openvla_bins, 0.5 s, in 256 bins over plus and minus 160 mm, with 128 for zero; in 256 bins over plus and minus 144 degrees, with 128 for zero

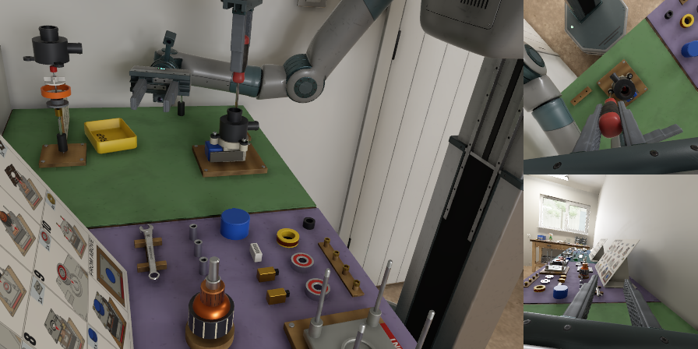R -217 -139 897, 5 49 -87, -99 -6 -9, 50. L -48 -237 982, -10 87 48, -25 45 -86, 29. Base. Camera 484, 10 -87 -48

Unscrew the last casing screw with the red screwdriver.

128 128 128 128 128 128 100 129 129 127 133 81 102 3 128 128 128
